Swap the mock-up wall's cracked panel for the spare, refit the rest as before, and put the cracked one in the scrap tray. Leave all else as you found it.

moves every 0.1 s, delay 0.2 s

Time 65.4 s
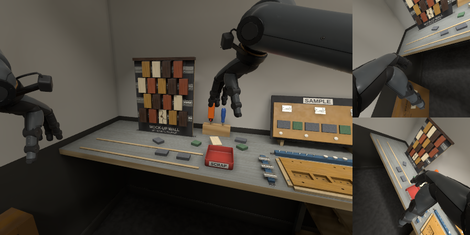C517 R537528361500600501472499596096t517487622i529606624m506607625r482607621e598517274 L425548340500600500527500404096t517513622i529394623m506393625r482393621e386548252 E484517

hold
R500499500 L500499500
R500496500e500496500 L500496500e500496500
R500492500e500492500 L500492500e500492500
R500488499e500488500 L500488499e500488500
R500485499e500485500 L500485499e500485500
R500482500e500482500 L500482500e500482500
R500479500e499480500 L500479500e500480501
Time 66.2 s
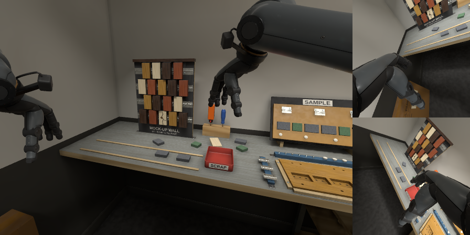C517 R537528361500600501472499596096t517487622i529606624m506607625r482607621e598517274 L425548340501600500527500404096t517513622i529394623m506393625r482393621e386548252 E484517

R500475500e498478500 L500475500e501478502
R500475500e498478500 L500475500e501477501
R500478500e500479500 L500478500e500479500
R500479500e500479500 L500479500e500480500
R500480500e500480500 L500480500e500480500
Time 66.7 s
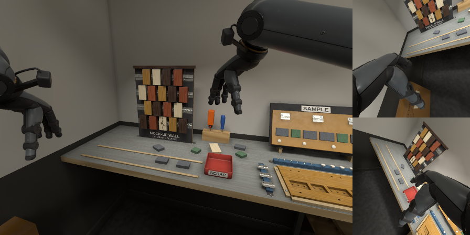C517 R537527361500600501472499596096t517487622i529606624m506607625r482607621e597517274 L425546340501600500527500404096t517513622i529394623m506393625r482393621e386547253 E484517

R500481500e501481500 L500481500e500481499
R500481500e501480500 L500481500e500480500
R500479500e500479500 L500479500e500479500
R500478499e500479500 L500478499e500479500
R500479499e500479500 L500479499e500479500
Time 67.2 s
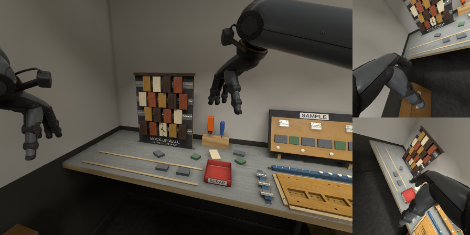C517 R537527361500600501472499596096t517487622i529606624m506607625r482607621e597517274 L425546340500600500527500404096t517513622i529394623m506393625r482393621e386547253 E484517

R500479500e500479500 L501480500e500479500
R500480500e500479500 L500480500e500479500
R500479500e500479500 L500478500e500479500
R500479500e500480500 L500479500e500479500
R500480500e500480500 L500480500e500480500
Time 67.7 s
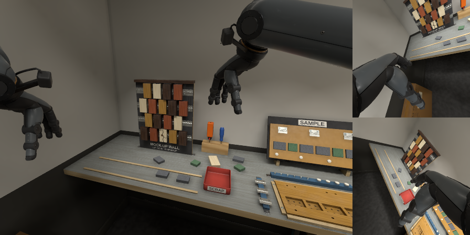C517 R537527361500600501472499596096t517487622i529606624m506607625r482607621e597517274 L425546340500600500527500404096t517513622i529394623m506393625r482393621e386547253 E484517

R500481500e501480500 L500481500e500481500
R500479500e501479500 L500480500e500479500
R500478500e500478500 L500478500e500478500
R501478499e500479500 L500478499e500478500
R500478499e500479500 L500478499e500479500
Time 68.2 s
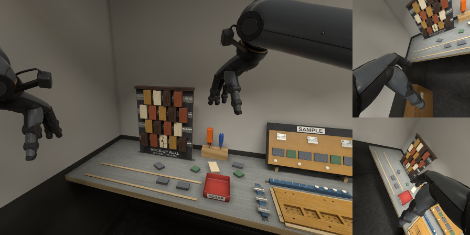C517 R537527361500600501472499596096t517487622i529606624m506607625r482607621e598517274 L425547340501600500527500404096t517513622i529394623m506393625r482393621e386547253 E484517

R500478500e500479500 L500478500e500478500
R500479500e500479500 L500479500e500479500
R500480500e500479500 L500480500e500480500
R500480500e500479500 L500480500e500479500
R500479500e500479500 L500478500e500478500
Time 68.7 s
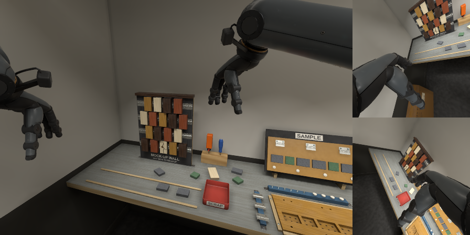C517 R537527361500600501472499596096t517487622i529606624m506607625r482607621e597517274 L425546340500600500527500404096t517513622i529394623m506393625r482393621e386547253 E484517

R500479500e500479500 L500479500e500479500
R500479500e500479500 L500480499e500480500
R500479500e500479500 L500480500e500480500
R500480499e500480500 L500479500e500479500
R500481499e501481500 L500481500e500480500
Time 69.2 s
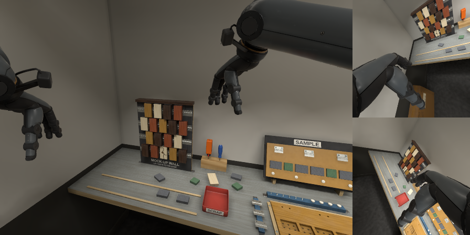C517 R537527361500600501472499596096t517487622i529606624m506607625r482607621e597517274 L425547340500600500527500404096t517513622i529394623m506393625r482393621e386547253 E484517

R500484500e502482500 L500484499e499482498
R500488500e502484500 L500488500e498485498
R500493500e502490500 L500492500e499490499
R500496500 L500496500
hold
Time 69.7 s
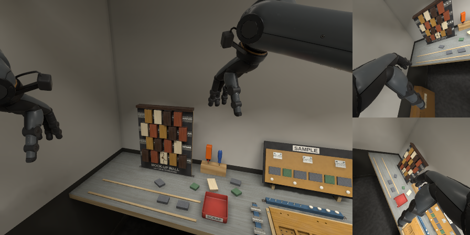C517 R537528361500600501472499596096t517487622i529606624m506607625r482607621e598517274 L425548340500600500527500404096t517513622i529394623m506393625r482393621e386548252 E484517

hold
hold
hold
L508493505
L517487513
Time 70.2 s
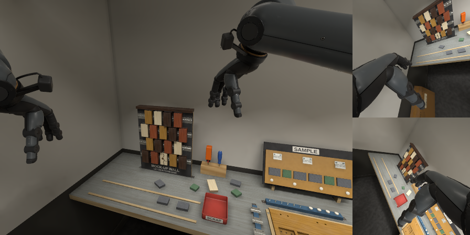C517 R537529361500600501472499596096t517487622i529606624m506607625r482607621e598517274 L425548340501600500527500404096t517513622i529394623m506393625r482393621e386548252 E484517

L528480521500501500500
L536474527
L539472529500501501500
L537473527500502501500
L529478521
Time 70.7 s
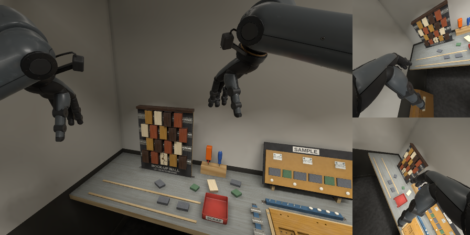C517 R537529361500600501472499596096t517487622i529606624m506607625r482607621e598517274 L439538350501600499526499403096t517513622i529394623m506393625r482393621e396543264 E484517

L519485514
L508493506
L501497501
hold
L499500500
